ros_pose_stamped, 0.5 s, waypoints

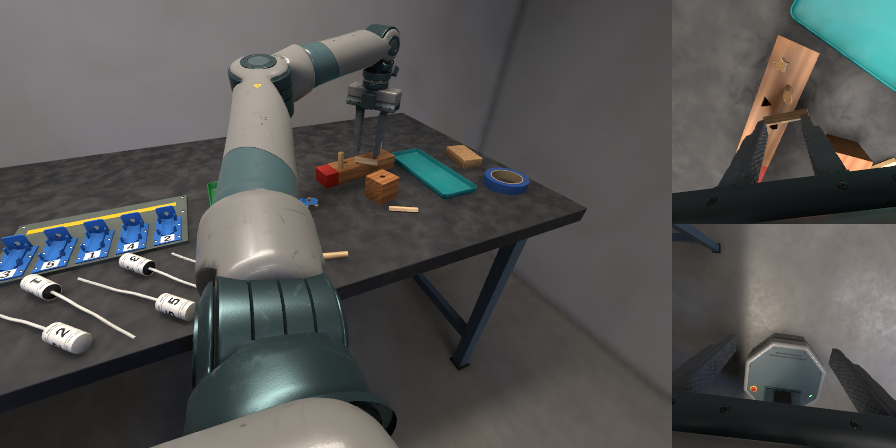R 516 79 987, 0 0 -100, 0 -100 0, 128. L 409 826 929, -6 2 -100, 71 -70 -6, 46. Camera 81 86 1271, 24 76 -60, 95 -31 0
right_pose: {position: {x: 0.5164, y: 0.0788, z: 0.9873}, orientation: {x: 1.000, y: 0.000, z: -0.001, w: 0.001}}
right_gripper: {position: 0.1280}
left_pose: {position: {x: 0.4092, y: 0.8257, z: 0.9287}, orientation: {x: -0.923, y: -0.383, z: 0.023, w: 0.023}}
left_gripper: {position: 0.0462}

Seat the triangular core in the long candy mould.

right_pose: {position: {x: 0.5162, y: 0.0790, z: 0.9874}, orientation: {x: 1.000, y: 0.000, z: -0.001, w: 0.001}}
left_pose: {position: {x: 0.4098, y: 0.8200, z: 0.9455}, orientation: {x: -0.957, y: -0.208, z: 0.135, w: 0.148}}
left_gripper: {position: 0.0232}
